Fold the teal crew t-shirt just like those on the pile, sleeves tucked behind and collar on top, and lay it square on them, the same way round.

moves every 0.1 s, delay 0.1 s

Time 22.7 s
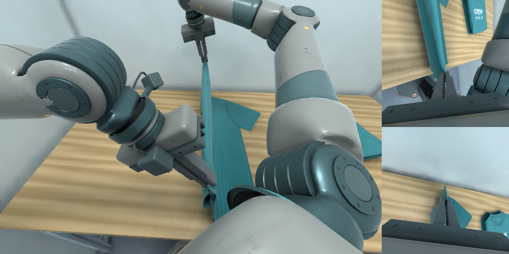C545 R519574439526592530597474497005e573528374 L513574287557582498582443497004e392522274 E458545

hold
hold
hold
hold
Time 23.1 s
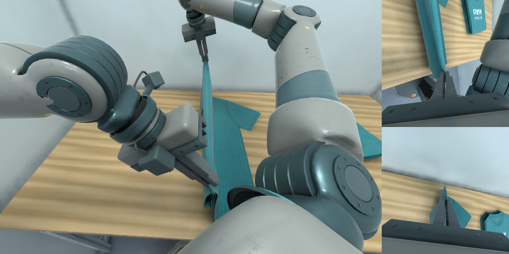C545 R519574439526592530596474497005e573528374 L513574287557582498582443497004e392522274 E458545

hold
hold
hold
hold
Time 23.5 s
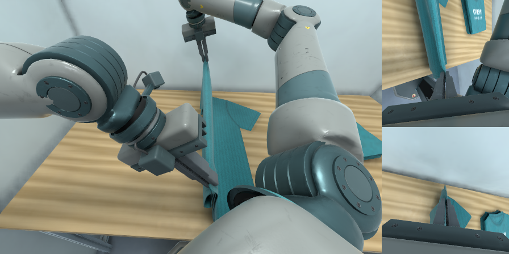C545 R519574439526592530596474497005e573528374 L513574287557582498582443497004e392522274 E458545

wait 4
R499500499501500499500 L499501498
R498502499 L498503498
R497505499 L497506499
R495508499501500498500 L495509499
R494512499 L494513499
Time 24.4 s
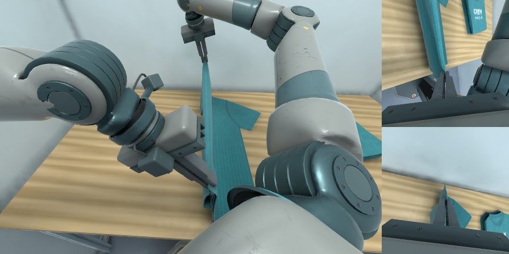C545 R518576439527591530596473496005e572528374 L513576287557582498582443497004e391524274 E458545

R492515499502499497500 L492516498
R489518499502499497500 L489519498
R487520499501499497500 L486521499
R483523499501500497500 L483524499
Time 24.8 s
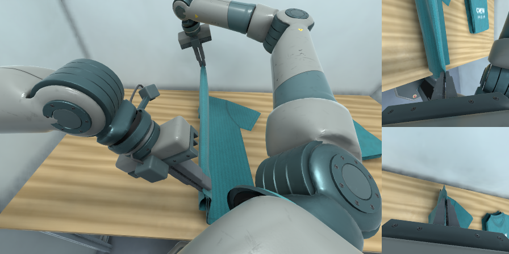C545 R515582439530590532595470497005e569530375 L510582287557582498582443497004e388528273 E458545

R480525500501500497500 L480526500
R478527500501500496500 L478528499500500499500
R476527500 L476528499
R475527500500500497500 L475528499
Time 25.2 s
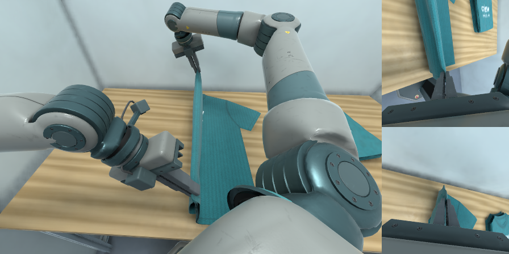C545 R509591439533589532594466497005e562532377 L503590287558581498581442497004e382536269 E458545

R474526500500500497500 L474527499500501499500
R474526500501500497500 L474527500
R474525500501499496500 L473526500500500499500
R474525500501499496500 L473525500500500499500
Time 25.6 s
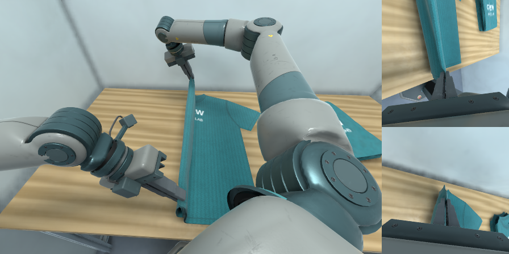C545 R501599440536587533593463496005e552536379 L495599288559581498581441497004e375545263 E458545

R474524500501499496500 L474524499e478524476
R474523500501499496500 L474524499500500499500e481521476
R475522500501499495500 L475523500500500499500
R475521500501499495500 L475522500
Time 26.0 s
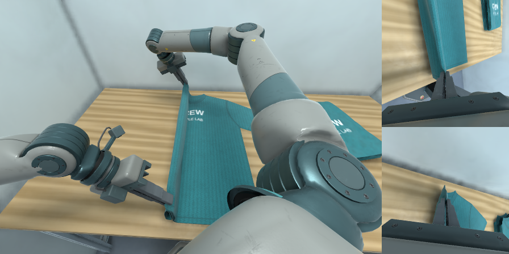C545 R492607440540585533591458497005e541539380 L487607288560580498580440497004e369552255 E458545

R475520500502499494500 L475521500500500498500
R474519500502499494500 L474520500
R474519499502499494500 L473520500500500498500
R472518500502499495500 L472519500500500498500
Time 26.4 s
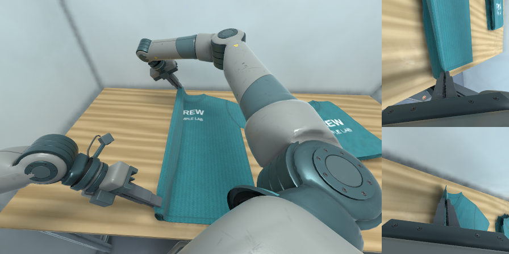C545 R484614441546582535588452497005e529543379 L478613289562579498579438497004e364559247 E458545

R472518500502499495500 L472519500500500497500
R471518500501499495500 L472519500
R472518500501500495500 L472519499
R474518500501500496500 L473519500500500499500
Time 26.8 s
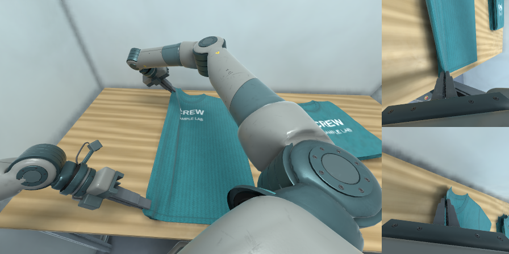C545 R475620441550579536585447497005e515548377 L470620289564577498577436497004e360565238 E458545

R476517500501500496500 L475518500
R479516500501499497500 L479517500
R482514500500499497500 L482515500
R485512500 L485513499
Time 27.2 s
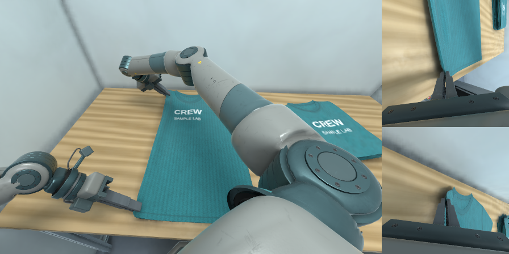C545 R468626441553577536583444497005e503554372 L462625289565576498576435497004e358569232 E458545

R488510499500500498500 L488510499
R491507499 L491508499
R494504499 L494505500
hold
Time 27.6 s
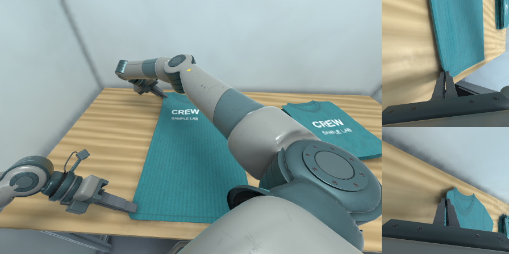C545 R464629442555576536582443497005e496558369 L459628289565576498576435497004e357571229 E458545

hold
L500500499
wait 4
R501500499
hold
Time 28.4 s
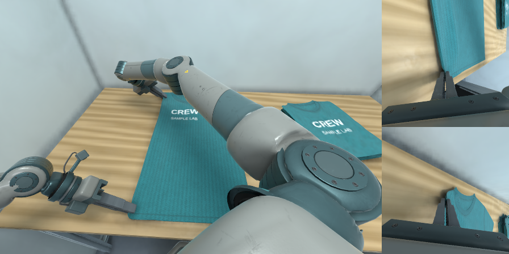C545 R464629442555576536582443497005e495558368 L458629289564576498576435497004e357571229 E458545

hold
hold
hold
R501498499500500500507 L500498499500500500508
R500497499500500500515 L499497499500500500516
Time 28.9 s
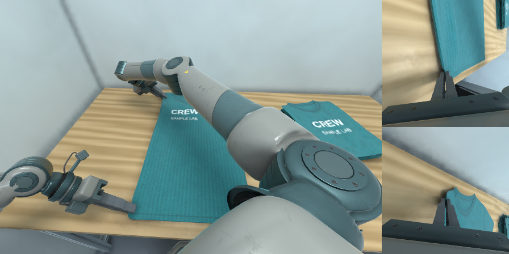C545 R464629442555575536581442497010e495558368 L458629289564576498576435497010e357571229 E458545

R498497499 L498496499
R497499499 L497497500
R495498498500500500503 L496497500
R495497497 L496496500
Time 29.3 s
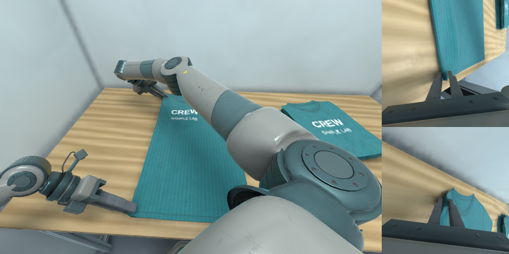C545 R464628442555575535581442497022e493558368 L457628289565576498576435497020e357571229 E458545

R492494496 L493493500
R490490495 L490489500500500500504e498490497
R488483493 L486483500
R486478492501500501505 L483479500500500501507
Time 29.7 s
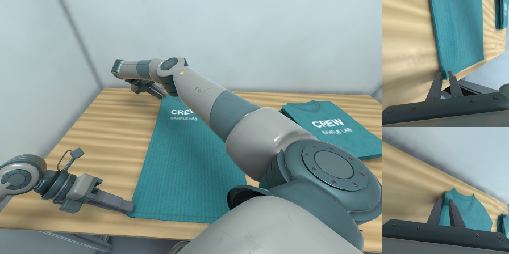C545 R460626441555576535581442497022e489558365 L455626289564577498576436497024e355569227 E458545

R501500498500500500500 L499500498500500500500
hold
hold
hold
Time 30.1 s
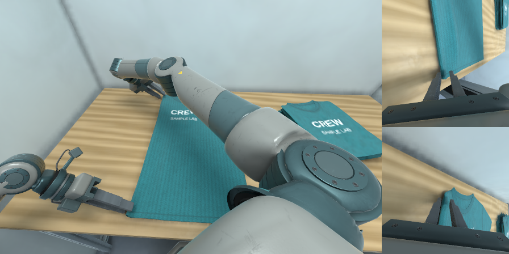C545 R461627441555576535582442497027e489558366 L455626289564577497577436497027e355569227 E458545

hold
L501499498
L504499498
L507499498
L509500499
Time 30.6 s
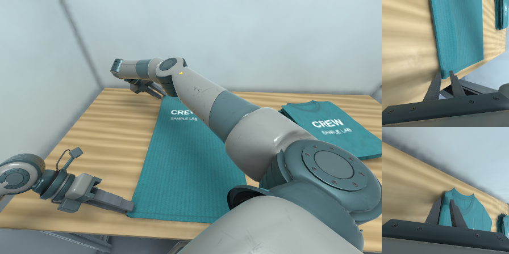C545 R461627441555576535581442497027e489558366 L456626289564577498577436497027e355569228 E458545

hold
R501499499 L497499500500500501500
R501496498500500502500 L495497499500500502500
R501493498499501504503 L495494499501500505503
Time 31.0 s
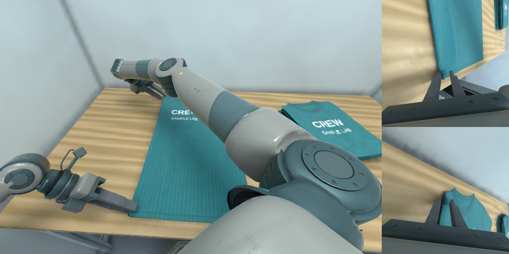C545 R461627441555576535581442497027e490558366 L457626289564577497577436497027e356569229 E458545

R501490497498502507500 L498491499501500508503
R501488497497503510500 L500488499501500511500
R502485498496503513500 L501486500501500514500
R501482498495503515504 L502484500500500516504
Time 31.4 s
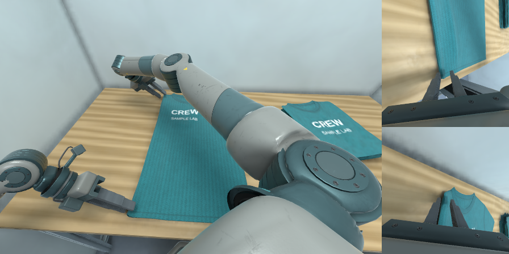C545 R461624441550580532586448497030e497553370 L457623289557582498582443497030e357562233 E458545

R502481498494503516500 L502483499500500518500
R501481498494503516504 L502483499501500518503
R502482498494503516500 L501483499501500518500
R502482498494502516503 L501483500501500518504
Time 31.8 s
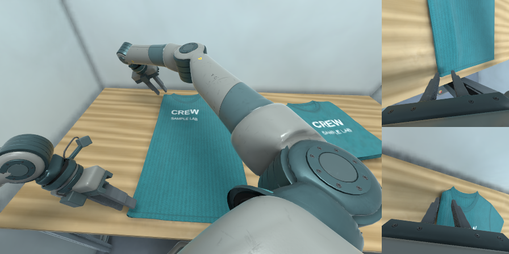C545 R461619441536590526593463496038e508548374 L457618289540591499591459497037e361549243 E458545

R503481498494502516500 L501483500501500518500
R504481498493502517504 L501483500501501518504
R504482498493502517500 L501483500501501518500
R503482498494501516504 L501484500501500517503
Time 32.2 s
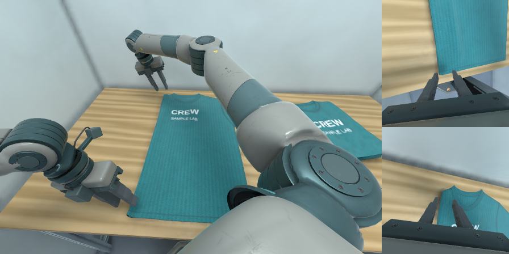C545 R462613441520596518598480496045e519545378 L457613290522598499598478496045e369535253 E458545

R503484498495501515500 L501485500500500516500
R503487498496500512500 L501488499500500513500
R502490498496500509500 L500491499500500510500
R501493498497500506500 L500494499501500507500
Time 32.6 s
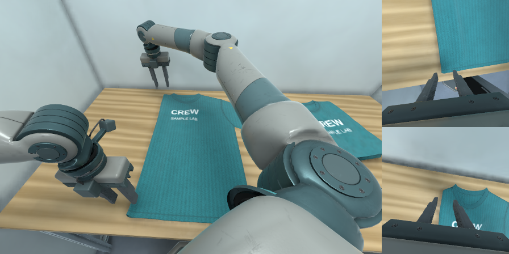C545 R463609441505599513600496496049e528544379 L457609290505600500600495496048e377525261 E458545

hold
hold
hold
hold
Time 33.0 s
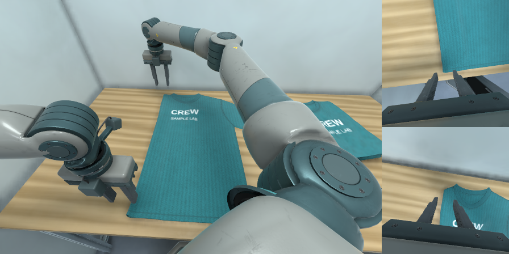C545 R463608440501599510600500496049e529544379 L457608290500600500600500496048e379523262 E458545

hold
hold
R499498498
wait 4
B498498501
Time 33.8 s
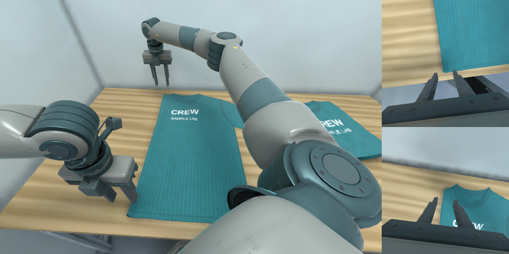C545 R463608440501599510600500496049e529544379 L457608290500600500600500496048e379523262 E458545

B492492501
B483483500
B473473500
B465464500
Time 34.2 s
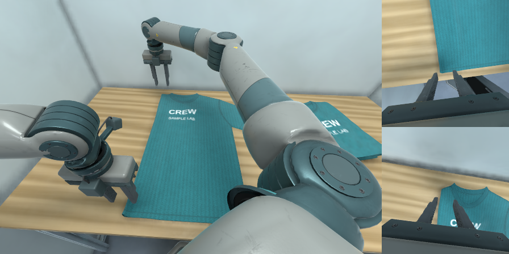C545 R464608440501599510600499496049e531544379 L458608290501600500600499496048e381523262 E458545

B459458500
B456455500
B455454500
B457455500
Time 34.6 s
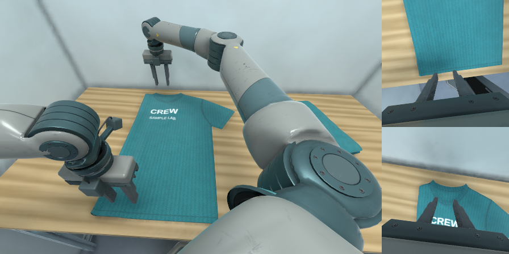C545 R463608440501599510600500496049e529544379 L457608290500600500600500496048e379523262 E458545

B460459500
B466465500
B473472500
B482481500
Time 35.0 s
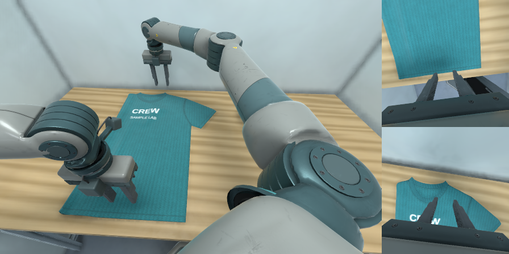C545 R462608440500599510600500496049e527544379 L457608290500600500600500496048e378523262 E458545

B491491500
hold
hold
hold
